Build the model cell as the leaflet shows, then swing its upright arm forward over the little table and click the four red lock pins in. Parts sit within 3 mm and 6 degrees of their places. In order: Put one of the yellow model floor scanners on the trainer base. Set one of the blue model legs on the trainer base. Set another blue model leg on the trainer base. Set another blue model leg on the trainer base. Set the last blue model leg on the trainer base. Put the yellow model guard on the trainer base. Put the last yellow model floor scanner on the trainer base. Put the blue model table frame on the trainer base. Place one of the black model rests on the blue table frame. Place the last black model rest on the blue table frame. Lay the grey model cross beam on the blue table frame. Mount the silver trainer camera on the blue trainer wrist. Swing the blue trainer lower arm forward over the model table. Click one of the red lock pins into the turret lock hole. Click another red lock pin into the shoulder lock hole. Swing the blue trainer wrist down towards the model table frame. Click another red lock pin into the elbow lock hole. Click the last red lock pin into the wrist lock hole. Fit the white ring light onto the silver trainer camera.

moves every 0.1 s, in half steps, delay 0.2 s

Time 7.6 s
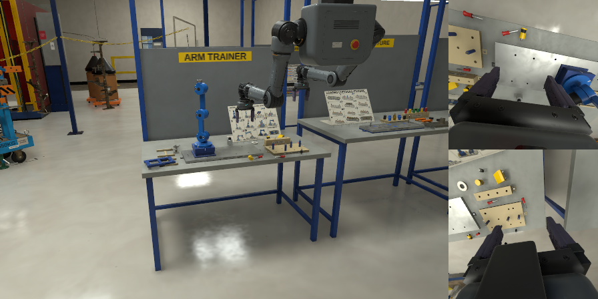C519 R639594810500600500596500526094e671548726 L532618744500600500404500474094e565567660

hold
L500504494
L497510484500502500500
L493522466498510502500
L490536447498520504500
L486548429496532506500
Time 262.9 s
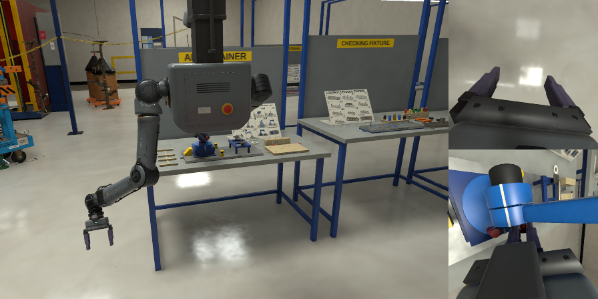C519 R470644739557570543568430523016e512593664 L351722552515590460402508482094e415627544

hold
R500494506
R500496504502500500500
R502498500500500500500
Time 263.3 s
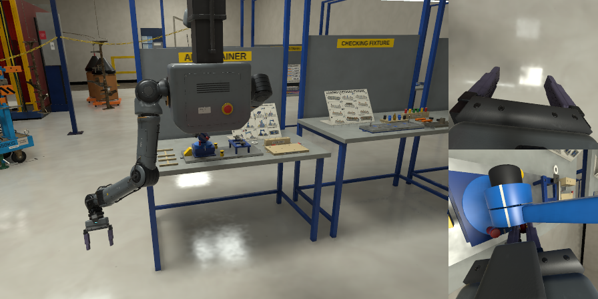C519 R470644739557570543568431522016e513594664 L351722552515590460402508482094e415627544

R502500498500500500518
hold
hold
hold
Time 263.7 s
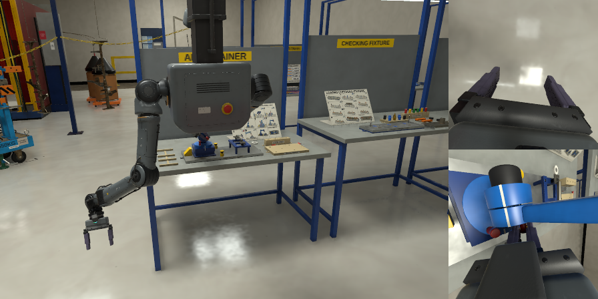C519 R470644739556570544569431523016e513594664 L351722553515591460402508482094e415627544

R502500498
R500500498
R498498498
R494492494
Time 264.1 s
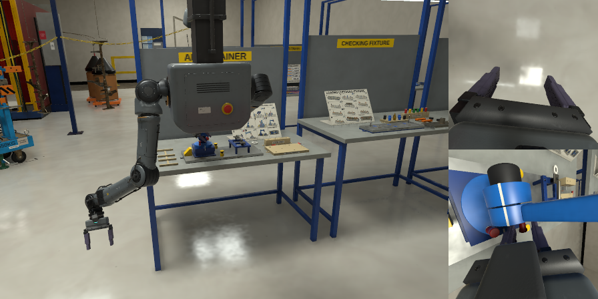C519 R471644738557570543568431522034e514594664 L351722553515591460402508482094e415627544

R487482491500500500540
R478464482502500500540
R476444478506500504540
R497426484517498509540
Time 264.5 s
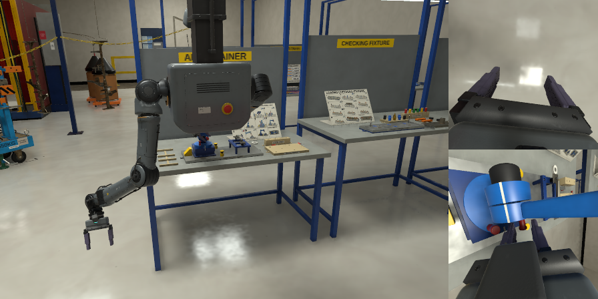C519 R469641737557570544568431522034e513594664 L351722553515591460402508482094e415627544

R524414494527496514540
R546414502534496519537
R555418508538496523500
R559420511540494527500
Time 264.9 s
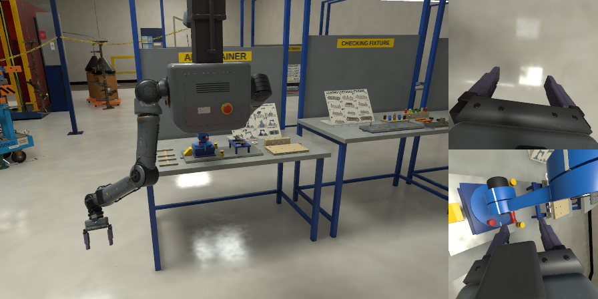C519 R469624734549567556574434514074e528594668 L351722553515591460402508482094e415627544

R559420513541492531500
R559422513539490533500
R561422513537490533500
R561422513535490531500
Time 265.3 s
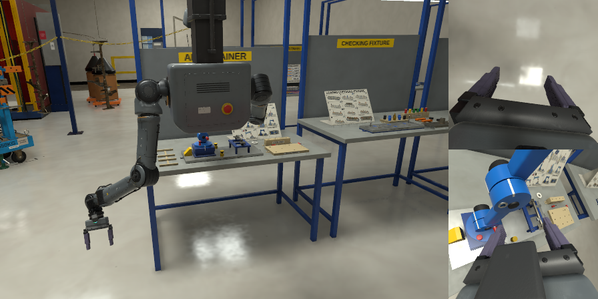C519 R482606736532556576587450500094e554588671 L351722553515591460402508482094e415627544

R559424513530490530500
R555430512522490524500
R549442508515494517500
R537460505509496509500
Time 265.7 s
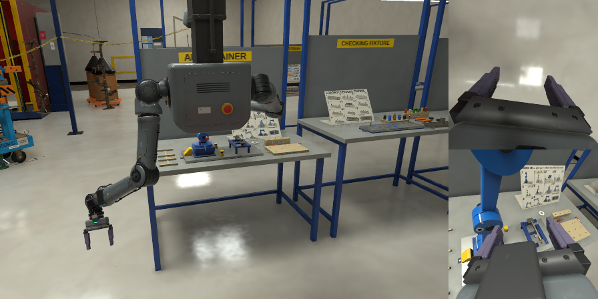C519 R494591739515543589595470498094e572581669 L351722553515591460402508482094e415627544

R522474504504498506500
R510490501
hold
hold
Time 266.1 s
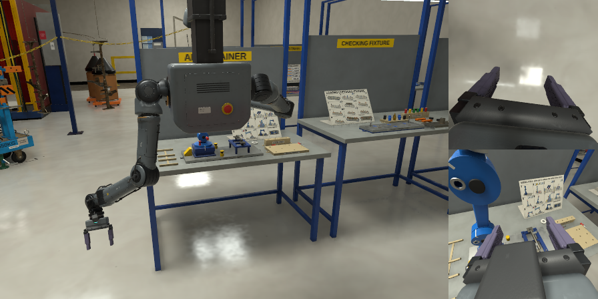C519 R502582740508537593598480500094e582582664 L351722553515591460402508482094e415627544

hold
B500503500
B500514500
R498500500 B501529499
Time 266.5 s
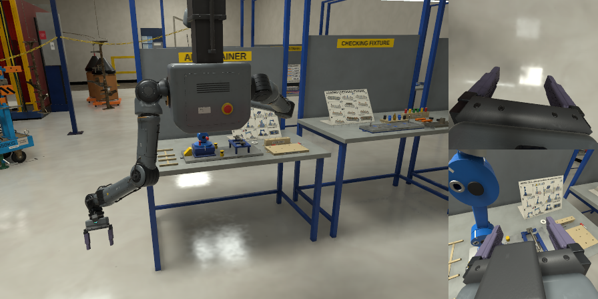C519 R502581740508537593598479499094e581581664 L351722553515591460402508482094e415627543

B501543498
B501553497
B501557497
B502556497
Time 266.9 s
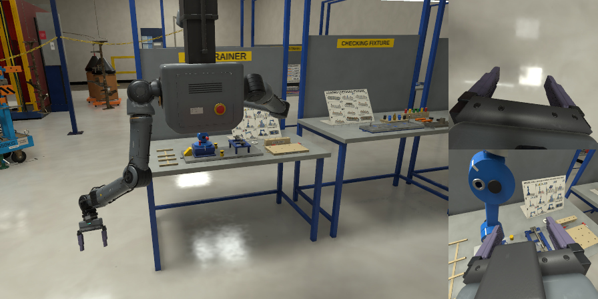C519 R489581737509537593598479499094e565582659 L338722550515591460402508482094e398627539

B502550498
B501540498
B500527499
B500512500
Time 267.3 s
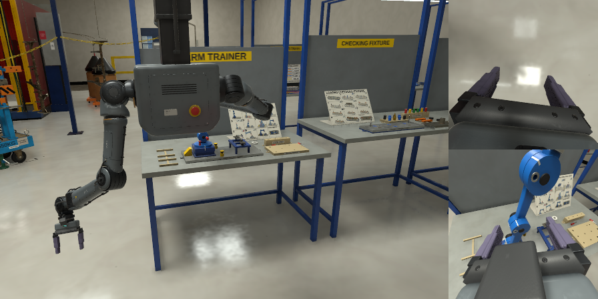C519 R467581731509537593598480498094e545581653 L314722545514591460402508483094e376627535

hold
hold
hold
hold
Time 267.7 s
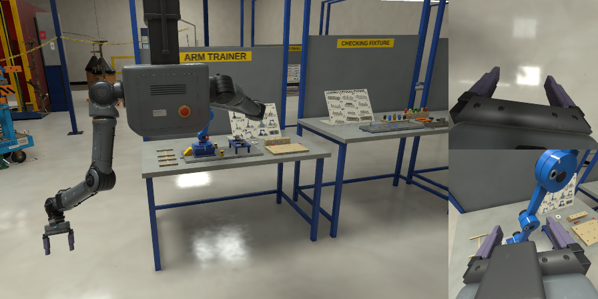C519 R463581729510537593598479498094e542581652 L310722544515591460402508483094e373627534

hold
hold
hold
R492492505
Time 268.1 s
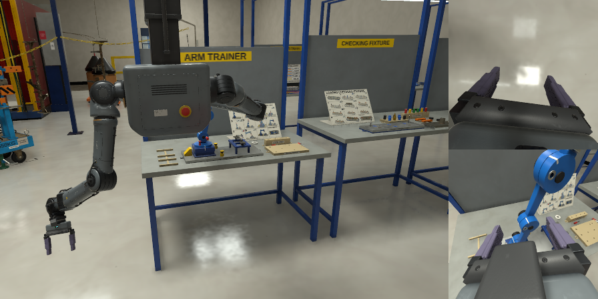C519 R463582729510537593598480498094e542581652 L310722544514591460402508483094e374627534

R485480509502496504500
R479460518507488513500
R482444526512480523500
R504448524514478529500
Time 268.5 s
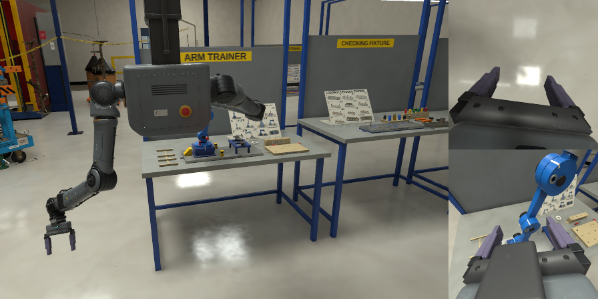C519 R461578731506536593598482500094e539585651 L310722544514591460402508483094e373627534

R528458518516482529500e464608423
R545466514519484531500e470588422
R568472517523484536500e483570417
R586484517525486538500
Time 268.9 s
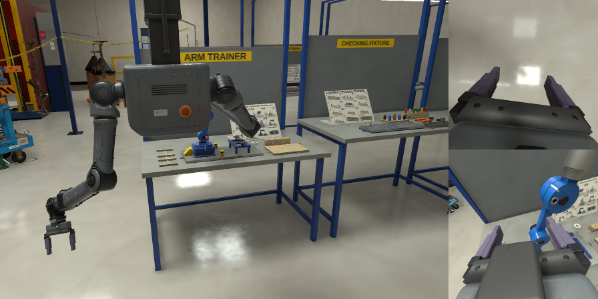C519 R463568736486525596599502514094e530608637 L309722544514591460402508483094e373627534

R586494517523490532500
R574500520516494523500
R548502524509498513500
R524502522
